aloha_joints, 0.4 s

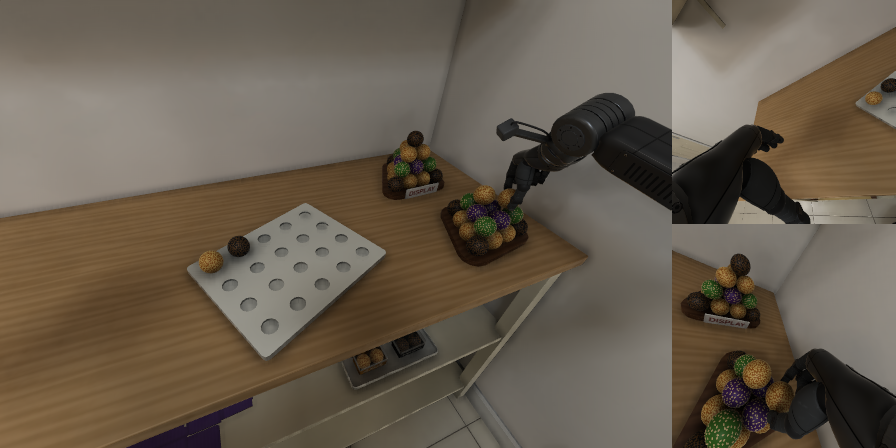R joints 112 74 -95 86 68 -73 44, 542 -532 116, 0 0 -100, 87 -50 0, 26, tips 15 17 124, 16 71 125, 7 45 63, -10 42 56, -22 42 51. L joints 149 68 -92 136 100 -111 91, 317 281 243, 0 0 -100, -88 -48 0, 96, tips 15 12 123, 21 -106 124, 4 -106 125, -13 -107 122, -28 -104 102. Torso joints 215. Base. Head -15 33. Camera 138 -23 452, 74 -21 -63, -25 -97 3
[2.598, 1.186, -1.606, 2.381, 1.737, -1.935, 1.592, 1.00, 0.015, 0.012, 0.123, 0.021, -0.106, 0.124, 0.004, -0.106, 0.125, -0.013, -0.107, 0.122, -0.028, -0.104, 0.102, 1.955, 1.298, -1.650, 1.502, 1.195, -1.266, 0.760, 0.27, 0.015, 0.017, 0.124, 0.016, 0.071, 0.125, 0.007, 0.045, 0.063, -0.010, 0.042, 0.056, -0.022, 0.042, 0.051, 0.215, 0.000, 0.000, 0.000, -0.255, 0.570]

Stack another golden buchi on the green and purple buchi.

[2.598, 1.186, -1.606, 2.381, 1.737, -1.935, 1.592, 1.00, 0.015, 0.012, 0.123, 0.021, -0.106, 0.124, 0.004, -0.106, 0.125, -0.013, -0.107, 0.122, -0.028, -0.104, 0.102, 1.942, 1.291, -1.653, 1.502, 1.190, -1.255, 0.773, 0.27, 0.015, 0.016, 0.124, 0.015, 0.072, 0.125, 0.007, 0.044, 0.063, -0.010, 0.041, 0.056, -0.021, 0.041, 0.051, 0.215, 0.000, 0.000, 0.000, -0.257, 0.570]
